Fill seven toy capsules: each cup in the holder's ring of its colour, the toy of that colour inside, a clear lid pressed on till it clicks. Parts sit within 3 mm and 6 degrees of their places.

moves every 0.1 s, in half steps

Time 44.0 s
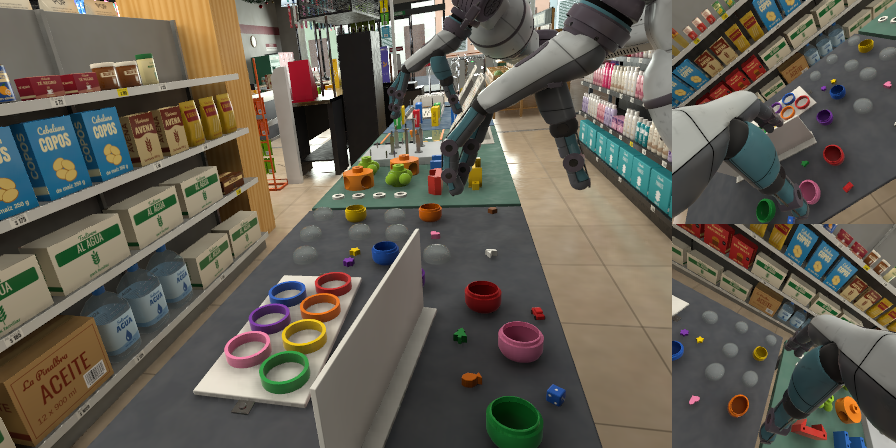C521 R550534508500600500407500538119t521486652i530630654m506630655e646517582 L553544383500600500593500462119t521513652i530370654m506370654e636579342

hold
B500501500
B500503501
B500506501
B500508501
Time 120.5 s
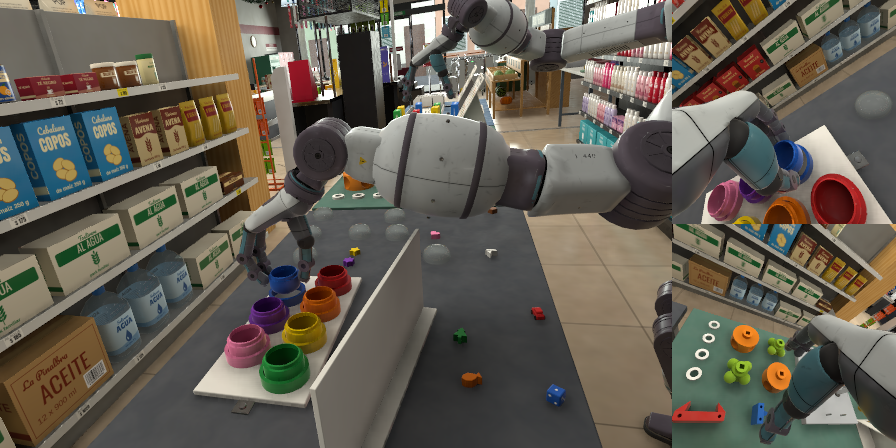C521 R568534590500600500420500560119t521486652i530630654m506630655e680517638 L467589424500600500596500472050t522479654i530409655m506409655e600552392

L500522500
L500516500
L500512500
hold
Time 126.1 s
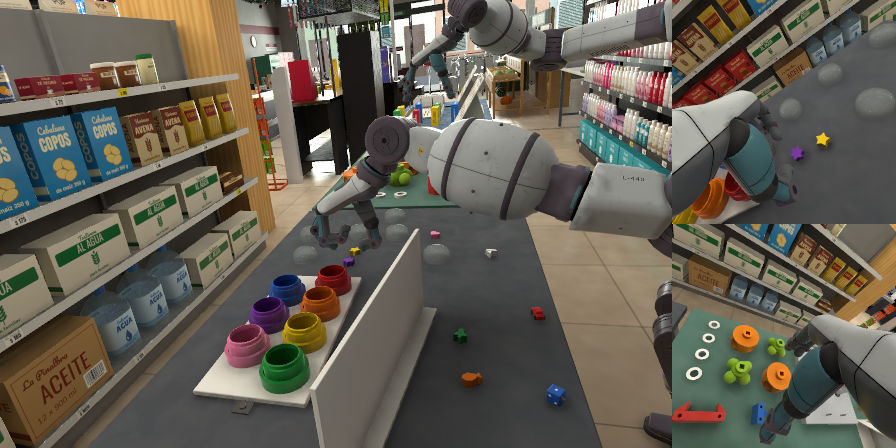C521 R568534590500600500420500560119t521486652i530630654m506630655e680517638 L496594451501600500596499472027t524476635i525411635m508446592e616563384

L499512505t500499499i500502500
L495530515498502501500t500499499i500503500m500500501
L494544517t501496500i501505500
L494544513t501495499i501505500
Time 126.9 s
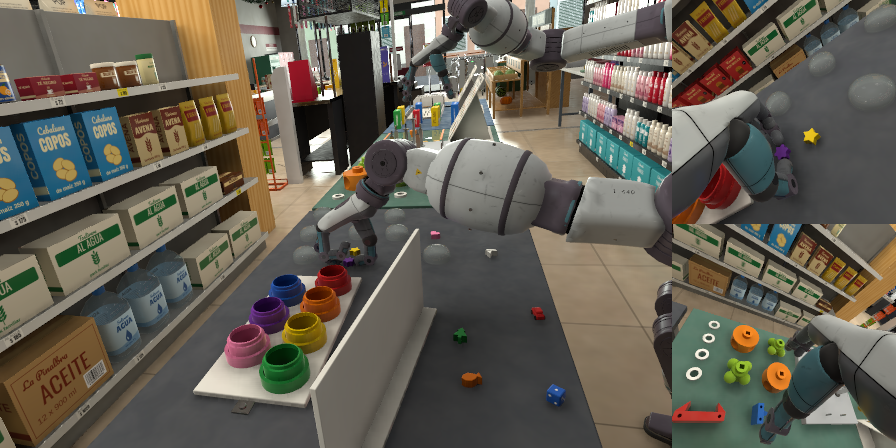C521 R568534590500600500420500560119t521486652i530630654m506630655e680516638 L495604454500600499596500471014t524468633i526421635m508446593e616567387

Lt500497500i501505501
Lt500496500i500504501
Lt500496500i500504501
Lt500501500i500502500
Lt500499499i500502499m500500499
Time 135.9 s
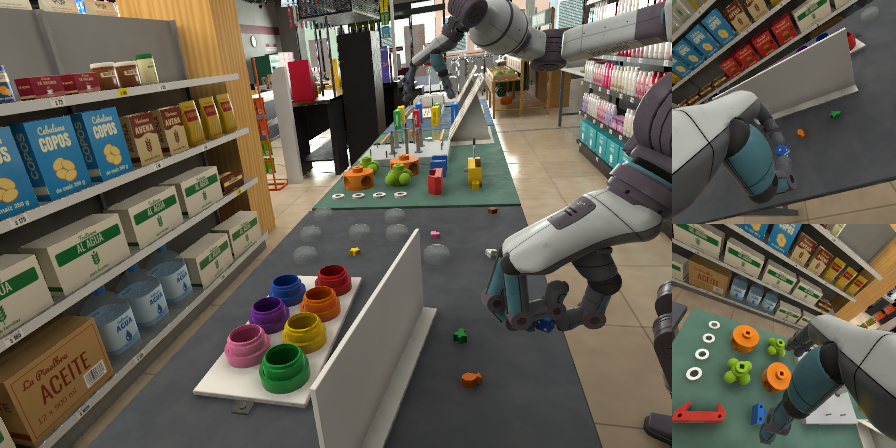C521 R568534590500600500420500560119t521486652i530630654m506630655e680516638 L548577352500600500599500489007t524463633i527425635m508446583e663583374

L443410549i500502499
L432424558
L424440565
L416456570
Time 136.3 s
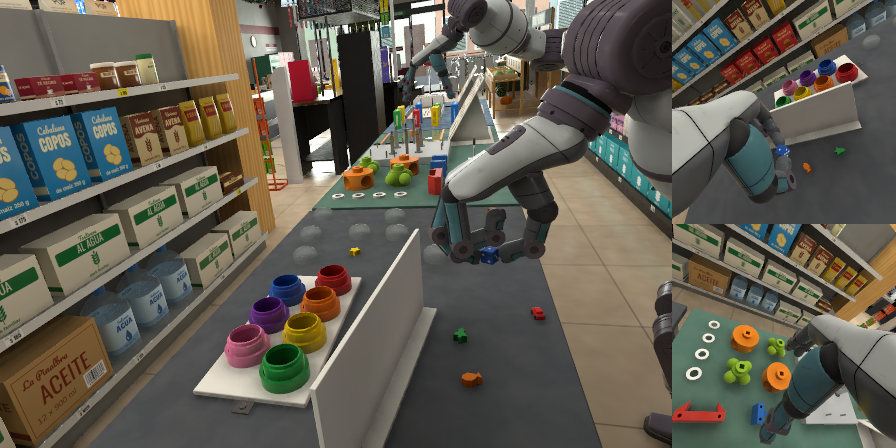C521 R568534590500600500420500560119t521486652i530630654m506630655e680517638 L535561364501600500599499489008t524463633i527425635m508446583e648574371

L413468573
L410482575i501503499
L410492575t500497499i501504498
L411500577m500499498
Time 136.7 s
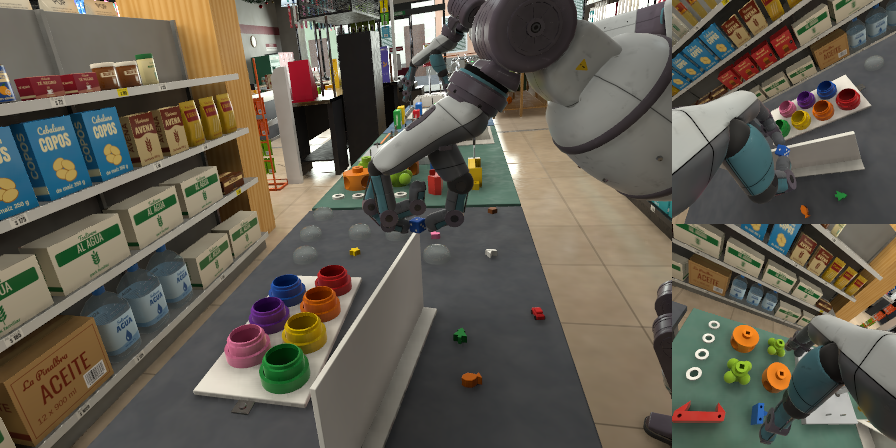C521 R568534590500600500420500560119t521486652i530630654m506630655e680517638 L517557379502600499599498489008t524463633i527425635m508446583e634565371

L411508577t500496499i500505498m500499497
L409514578
L408518576t500495498i501505498m500500498
L411522577t500494498i501506498
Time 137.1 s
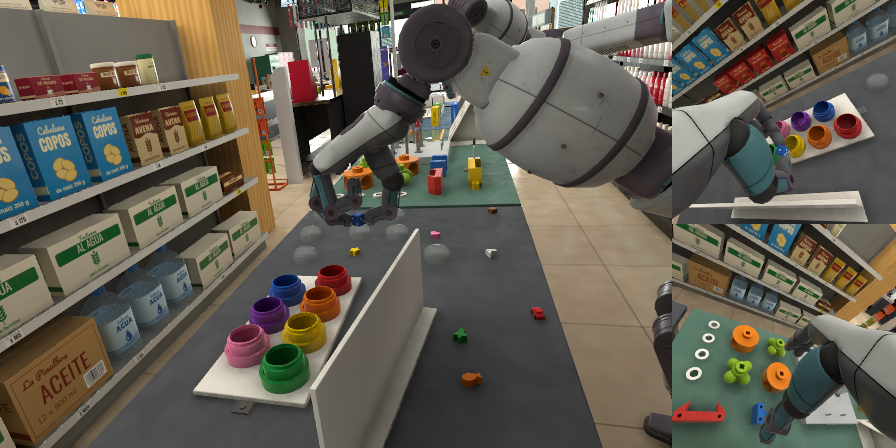C521 R568534590500600500420500560119t521486652i530630654m506630655e680517638 L499559394502600499599498489008t524463633i527425635m508445580e622557374

L412528576
L412534576e442484540
L413542573e441492550
L418554570
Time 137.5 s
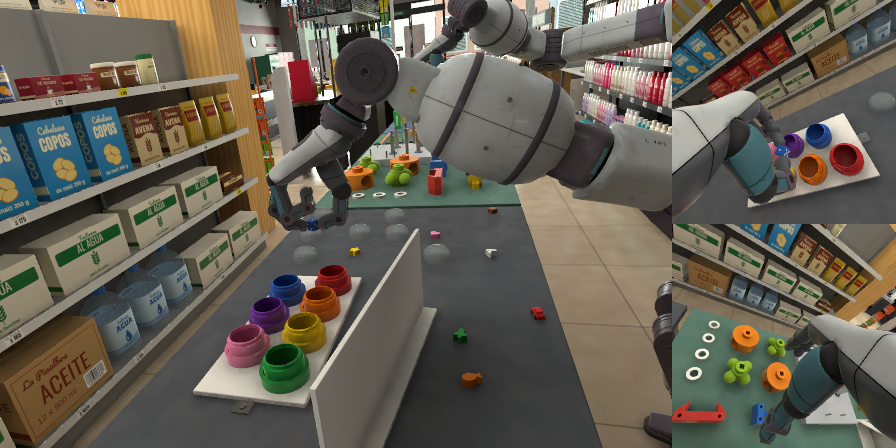C521 R568534590500600500420500560119t521486652i530630654m506630655e680517638 L481565409502600499599498489008t524463633i527426635m508445579e609551381

L425566566
L436580558
L450586545
L469584530
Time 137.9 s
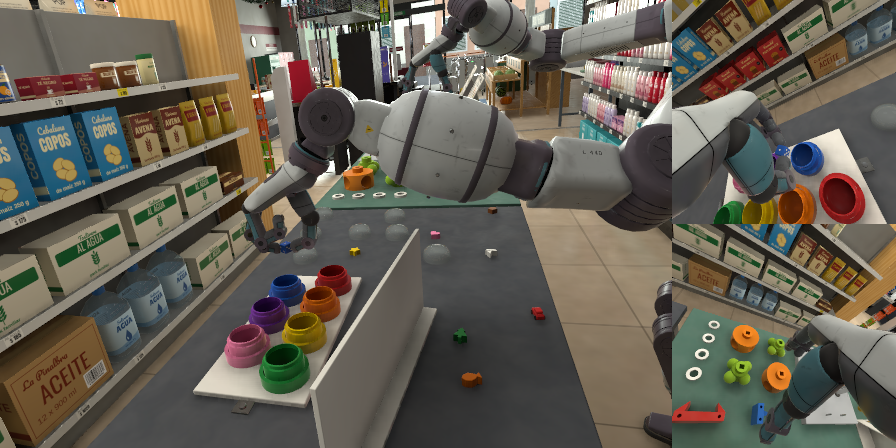C521 R568534590500600500420500560119t521486652i530630654m506630655e680517638 L468580420502600499599498489008t524463633i527426635m508445579e600553393

L482574517
L492556507
L498538504t501495499i501505498m500499499
L501520502t501497500i501503499
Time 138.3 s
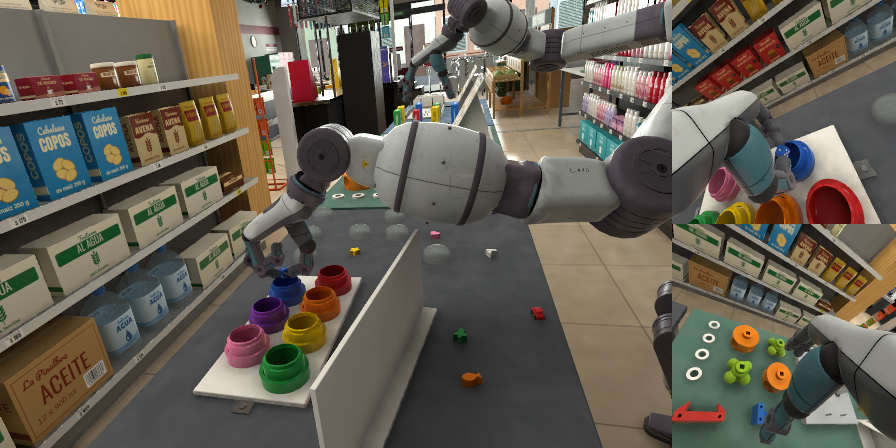C521 R568534590500600500420500560119t521486652i530630654m506630655e680517638 L466592422501600500599499489008t524463633i527426635m508444579e601558396

Lt500498500m500500502
Lm500501504
Lt500497499
Lm500501503
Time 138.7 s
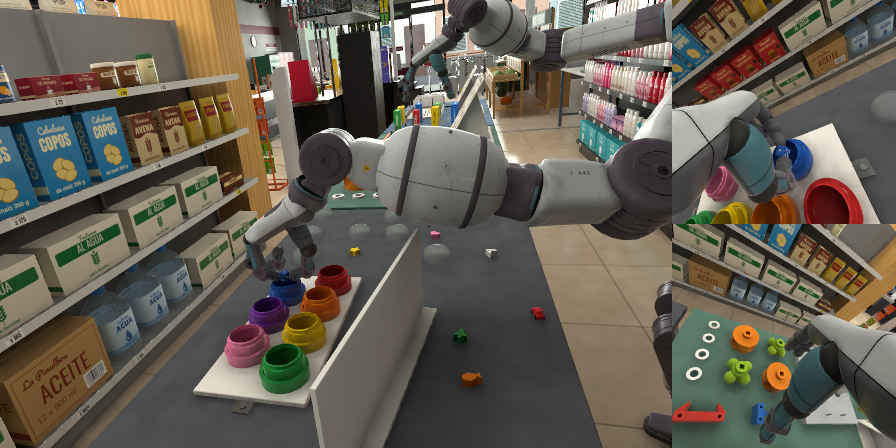C521 R568534590500600500420500560119t521486652i530630654m506630655e680517638 L466593422501600500599499489008t524464634i527425635m508445582e601558396

Lt500498499i500502499m501500500
Lt500500501i500501500m500500498
L500498500501500502500t500501500i500499500m500499498
Lt500501500
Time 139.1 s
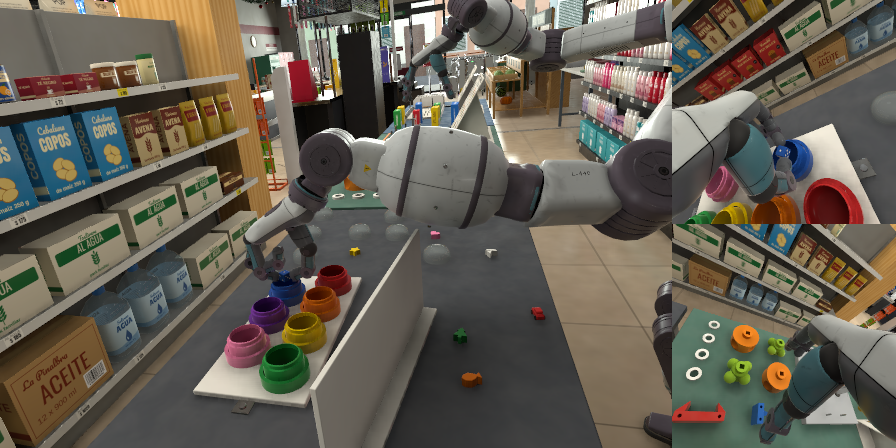C521 R568534590500600500420500560119t521486652i530630654m506630655e680517638 L466592422500600500599500489010t524465634i527425636m509445581e601558396

L500498500t500501499i500498499
L500496500t500502500i500498500
L500490500t500505500i499494500
L500482500t500507501i498491500m500501506
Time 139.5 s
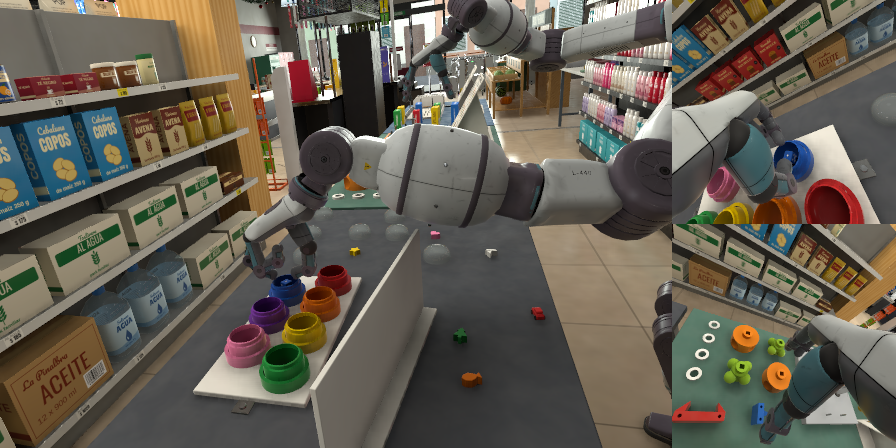C521 R568534590500600500420500560119t521486652i530630654m506630655e680517638 L466591422500600500599500489016t524469634i527420635m509444581e601558396

L503470505t500508500i498489500m500501509
L511460515500502500500i499492500m500501509
L528458532500504500500t500501499m500500506
L549464557500506500500
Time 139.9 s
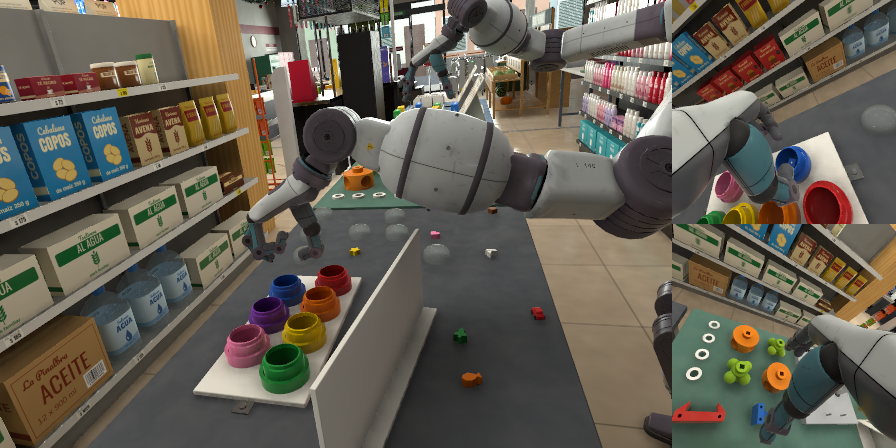C521 R568534590500600500420500560119t521486652i530630654m506630655e680517638 L470583427499600500599501487026t524474634i525411635m509446591e601557394

L566476578499510498500m500500502
L573488587501512497500
L575500590501512497500
L576508592501512497500
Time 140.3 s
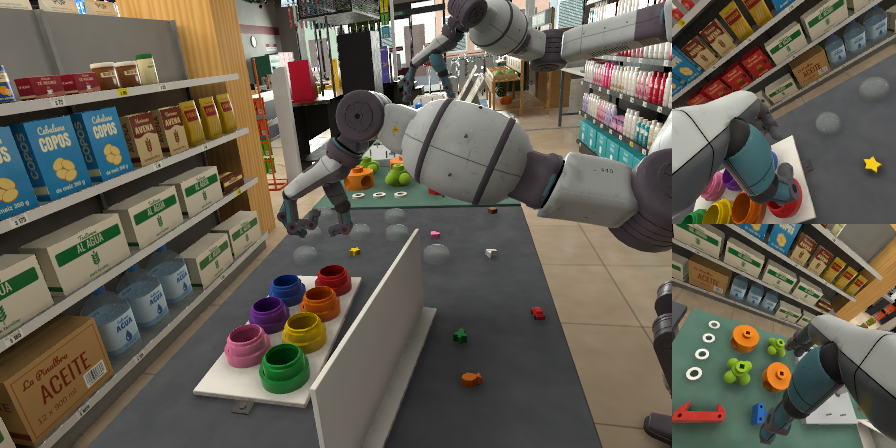C521 R568534590500600500420500560119t521486652i530630654m506630655e680517638 L484581444499600499598500480025t524474633i525411635m509446593e607562392

L574518591501512497500
L570528584501510497500
L559538570502508499500
L543546551502506499500
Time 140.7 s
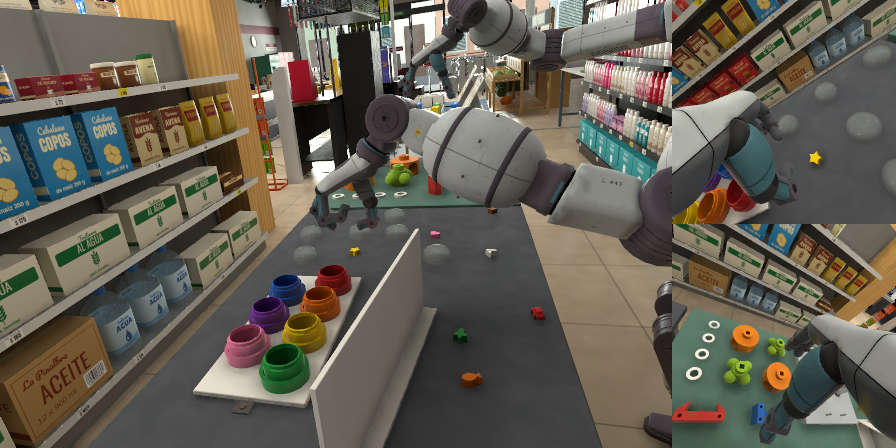C521 R568534590500600500420500560119t521486652i530630654m506630655e680517638 L498587460499600500596500473025t524474633i525411635m509446593e612568392

L525546532
L511538515
L503524505
L503512501500502500500
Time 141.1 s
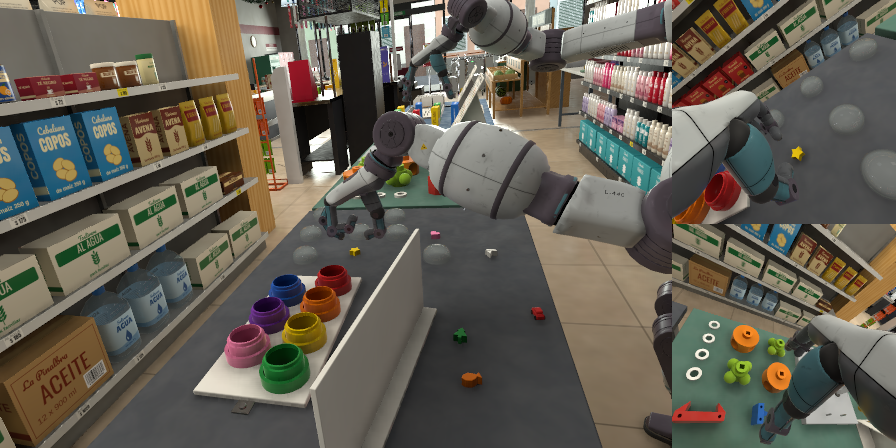C521 R568534590500600500420500560119t521486652i530630654m506630655e680517638 L500594463500600500596500473025t524474633i525411635m509446593e615572393

L500502500500502500500
hold
hold
L496520509t500498500i500502500
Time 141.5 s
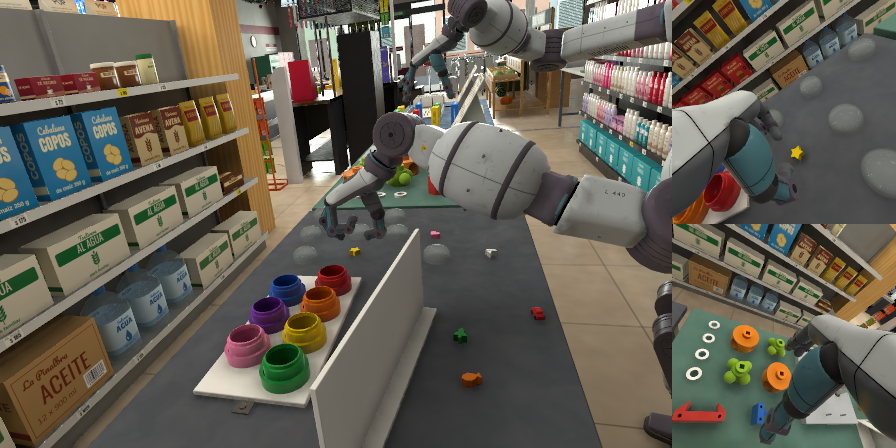C521 R568534590500600500420500560119t521486652i530630654m506630655e680517638 L500594463500600500596500472025t524473633i525411635m509446593e615572393

L491538517t500495500i500505500
L494548517i500505500
L494540510t500496500i500505500
L498530504500500500500i501505500
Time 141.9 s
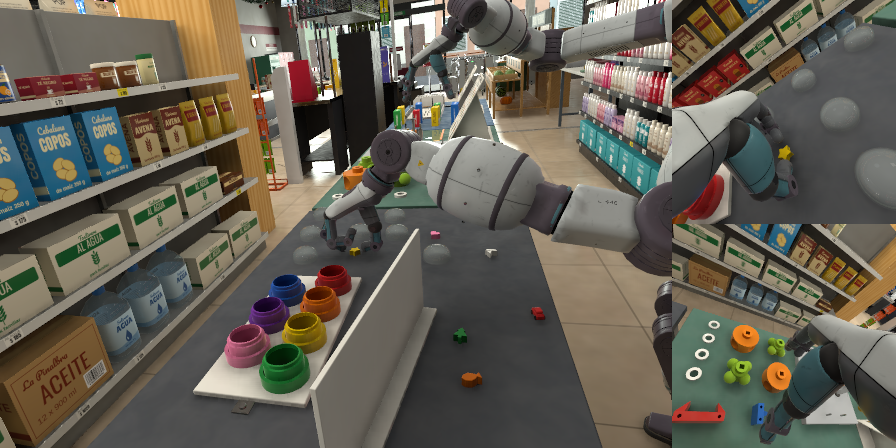C521 R568534590500600500420500560119t521486652i530630654m506630655e680517638 L499603466500600500596500472017t524469633i525416635m509446593e616575396

L500518500t500498500i501505500
Lt500498500i501505500
Lt500497500i500505500
Lt500497500i500505500
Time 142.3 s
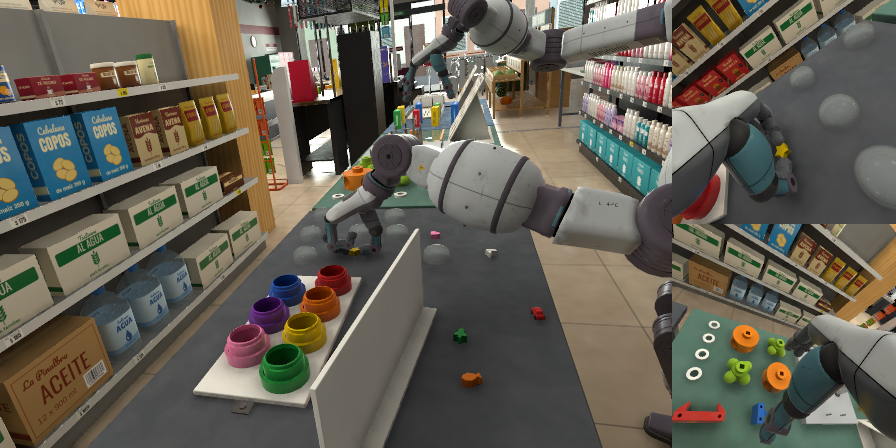C521 R568534590500600500420500560119t521486652i530630654m506630655e680517638 L499604466500600500596500472011t524466633i526423635m509446593e616576397

Lt500496500i500505500
Lt500501500i500501500
L500502500t500499499i500502499m500500499
L500496500t501496498i501503498m500501496
L499486498i501504498
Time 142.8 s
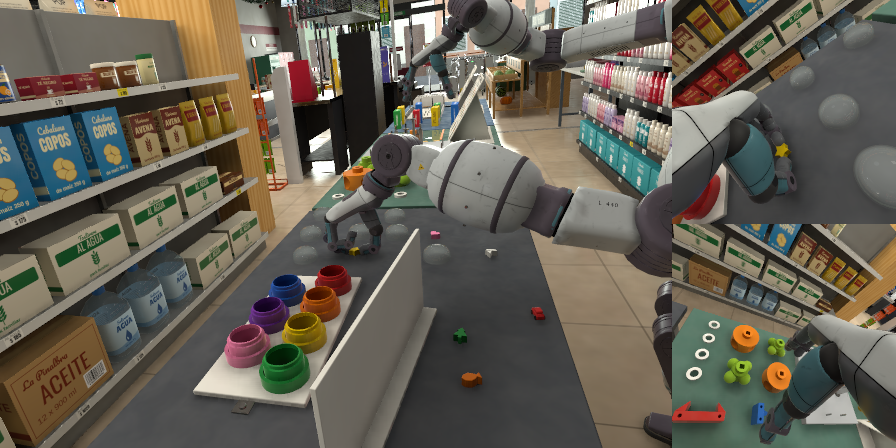C521 R568534590500600500420500560119t521486652i530630654m506630655e680517638 L499603466501600500596499472009t524464633i527424635m509446590e616576397

L498470492t501494498i501506498m500500496
L493456481t500495498m500500496
L487448457m500500496
L480448433m500500496
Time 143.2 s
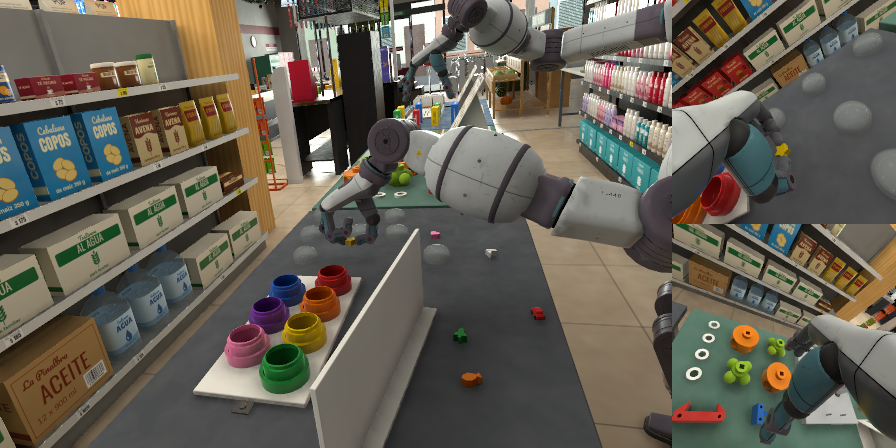C521 R568534590500600500420500560119t521486652i530630654m506630655e680517638 L497595460500600500596500472008t524464633i527425635m509446585e615572394

L474456411m500500496
L472464400
L471472394m500500496
L468476394e503472473
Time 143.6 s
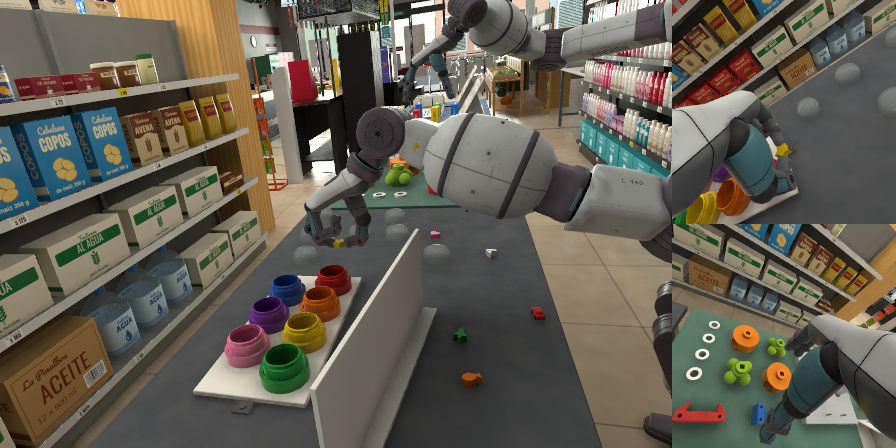C521 R568534590500600500420500560119t521486652i530630654m506630655e680517638 L491588440500600500596500472008t524463633i527424635m509446581e615565386

L468480394
L468484394m500498499
L468486394
L468490394
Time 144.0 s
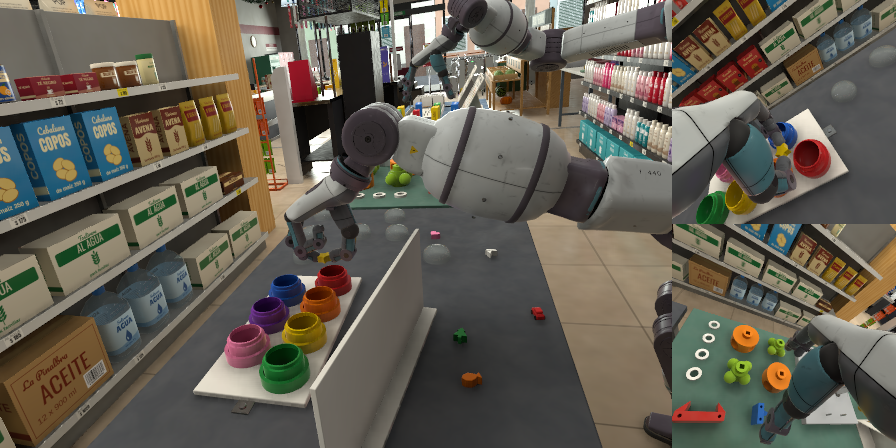C521 R568534590500600500420500560119t521486652i530630654m506630655e680517638 L485584418501600500596499472009t524463633i527424635m509444579e615559382

L467492392
L470498393
L471508399
L473518409
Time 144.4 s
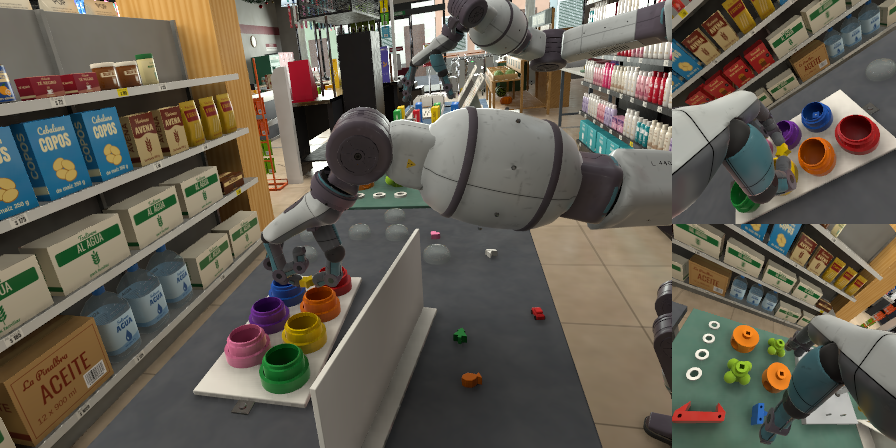C521 R568534590500600500420500560119t521486652i530630654m506630655e680516638 L478585397501600501596499472009t524463633i527424635m509444579e612553379

L479530431
L486536452
L493536476
L498526492
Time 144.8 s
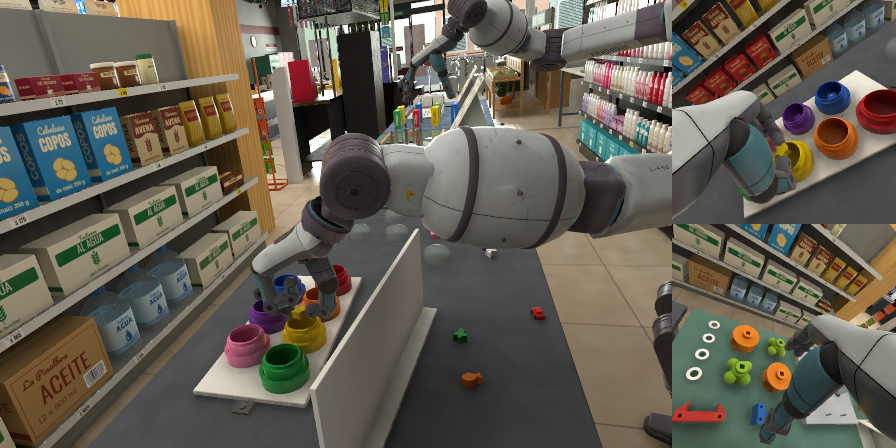C521 R568534590500600500420500560119t521486652i530630654m506630655e680517638 L476591388501600500596499472009t524463633i527424635m509444579e611552380

L500514500
hold
hold
hold
Lt500498500i500503499
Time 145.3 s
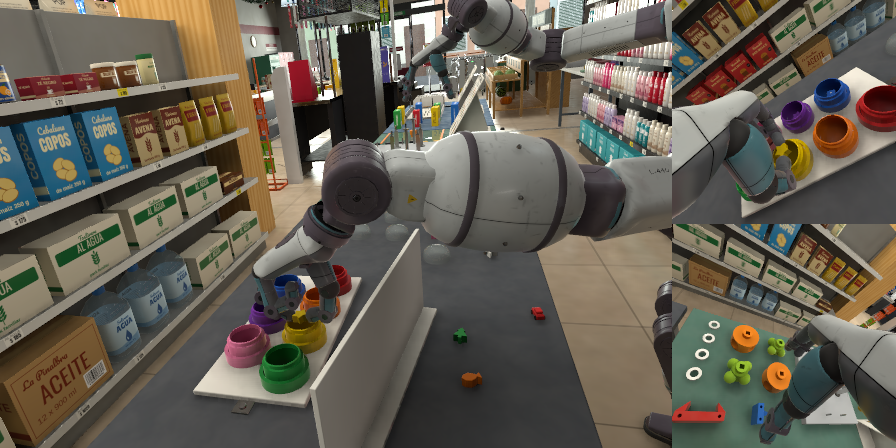C521 R568534590500600500420500560119t521486652i530630654m506630655e680516638 L476593388500600500596500472009t524463633i526424635m509444579e611553380

Lt500500501i500501500
Lt500501500i500499500
L500498500
L500496500t500501499i500499499
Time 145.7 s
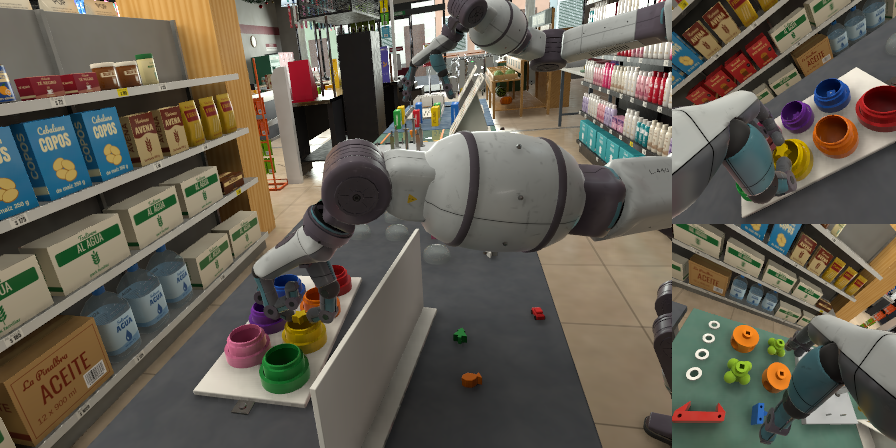C521 R568534590500600500420500560119t521486652i530630654m506630655e680516638 L476592388500600500596500472011t524465633i526423636m509444579e611553380

L498492501t500502499i500499499
L500486500t500506500i499495500m500500501
L500476500t500509500i499489500m500501506
L502460499t500510501i499488500m500502509
